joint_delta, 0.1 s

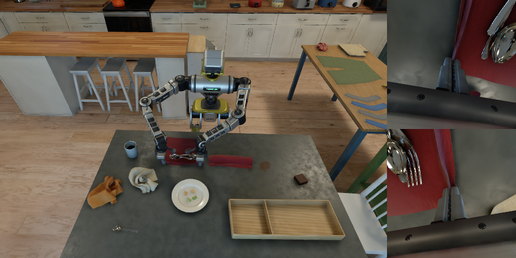R joints 77 49 -94 81 -96 75 -58, 498 -300 17, 0 1 -100, 100 1 0, 2. L joints 81 -6 -103 53 90 -75 -29, 498 -56 17, 0 0 -100, -100 -1 0, 3. Torso joints 357. Base. Camera 1450 -19 1210, -73 -6 -68, -7 100 -1

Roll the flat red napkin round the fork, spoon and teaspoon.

R498499498497499500500499 L497499499496500500498503 B500500500
